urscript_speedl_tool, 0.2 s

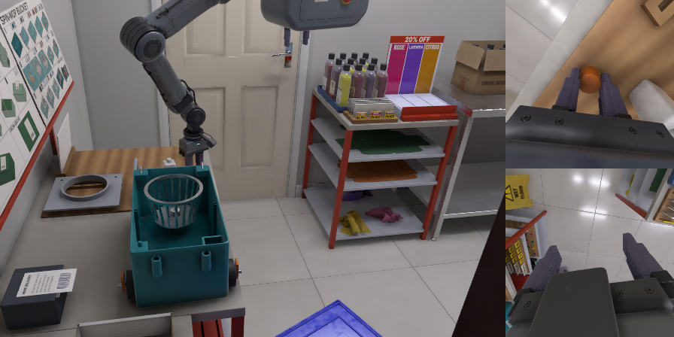R 218 452 2055, 0 100 0, 86 0 51, 94. L -180 765 1388, 0 100 0, -75 0 -66, 31. Base. Camera 795, 2 48 88, 100 -4 0

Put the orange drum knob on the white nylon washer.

speedl(in_tool([0.000, 0.000, 0.000, 0.00, 0.00, 0.00]), a=5) # right
rq_move(0) # right
speedl(in_tool([0.000, 0.000, 0.000, 0.00, 0.00, 0.00]), a=5) # left
rq_move(203) # left
set_base([0.000, 0.000, 0.00])
